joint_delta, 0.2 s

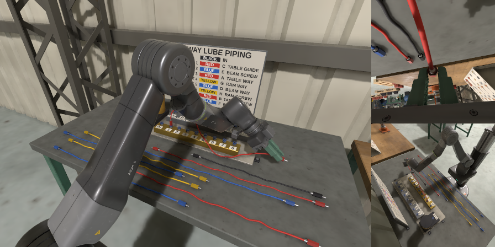R joints 13 51 75 -62 58 -61, 646 -333 893, 3 -77 -63, 100 -3 9, 13. Torso joints 350. Base. Camera 27 -307 1356, 74 42 -53, 49 -87 0

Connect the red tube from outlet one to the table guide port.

R482477442607549473487 B500500500
